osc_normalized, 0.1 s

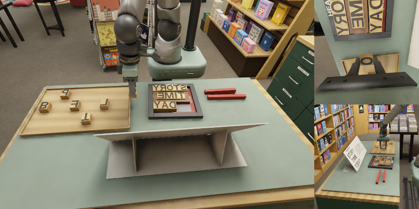R 388 -186 89, 0 -1 -100, 100 -4 0, 39. Camera 896 -152 498, -71 8 -70, 10 100 2

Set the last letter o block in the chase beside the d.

[0.046, 0.188, 0.000, -0.006, -0.001, -0.005, 0.46]
